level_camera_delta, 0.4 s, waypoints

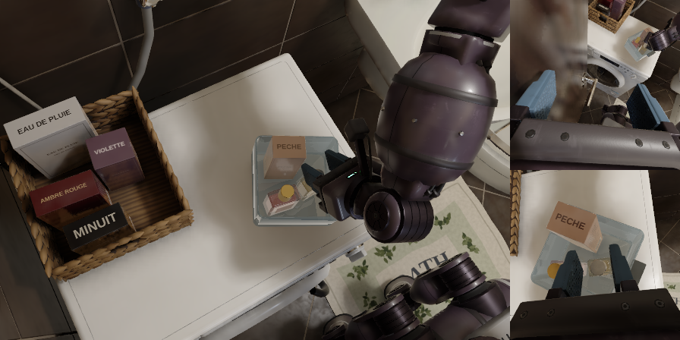R 181 667 226, -39 70 60, 84 1 54, 38. L 342 308 -286, -69 55 47, 60 7 79, 94. Camera 1643, 10 94 31, 99 -11 0

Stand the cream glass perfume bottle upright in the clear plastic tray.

R501437501500501499540 L500500500
